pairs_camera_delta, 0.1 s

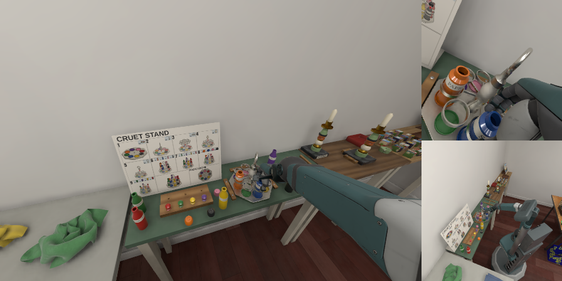R 212 184 597, -7 82 57, 14 -56 81, 43, tips 15 18 124, 24 76 125, 6 76 125. Base. Camera 570, 0 -83 -55

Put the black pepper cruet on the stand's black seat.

position x=+0 y=-10 z=-7 grip=+1 thumb thumb_x=+0 thumb_y=+0 thumb_z=+0 index index_x=-1 index_y=+0 index_z=+0 middle middle_x=+0 middle_y=-1 middle_z=+0 | base forward=+0 left=+0 turn_left=+0.0
